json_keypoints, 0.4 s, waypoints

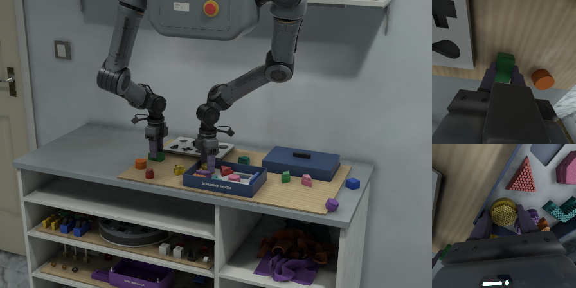R 230 90 43, 0 1 -100, -71 -71 0, 55. L 293 341 37, 0 0 -100, -100 4 0, 35. Base. Camera -1766 -760 928, 87 36 -34, 38 -92 1
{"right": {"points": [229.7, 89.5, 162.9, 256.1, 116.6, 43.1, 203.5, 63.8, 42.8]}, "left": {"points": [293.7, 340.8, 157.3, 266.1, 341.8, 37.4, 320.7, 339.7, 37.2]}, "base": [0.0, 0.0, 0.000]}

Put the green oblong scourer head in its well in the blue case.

{"right": {"points": [230.2, 89.4, 162.5, 252.9, 112.5, 42.5, 206.8, 66.7, 42.6]}, "left": {"points": [293.6, 341.2, 157.8, 283.4, 341.5, 37.8, 303.7, 340.9, 37.8]}, "base": [0.0, 0.3, 0.000]}
